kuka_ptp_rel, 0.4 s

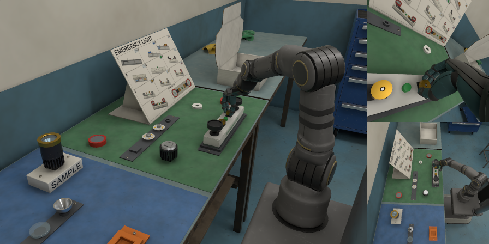R joints 102 -10 55 122 19 28 -14, 369 -267 841, 0 1 -100, 73 -68 -1, 18, tips 13 25 104, 20 55 104, 6 57 105. Torso joints 352. Base. Camera 59 757 1357, 38 -80 -47, -90 -44 1

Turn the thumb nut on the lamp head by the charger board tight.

PTP_REL {A1 -15.89, A2 12.54, A3 -22.14, A4 -5.77, A5 22.31, A6 11.95, A7 -60.12}
GRIP(23.8)
SET_thumb({thumb_x -2.1, thumb_y -10.7, thumb_z 2.2})
SET_index({index_x 0.6, index_y 5.6, index_z 1.0})
SET_middle({middle_x 0.6, middle_y 5.5, middle_z 0.5})
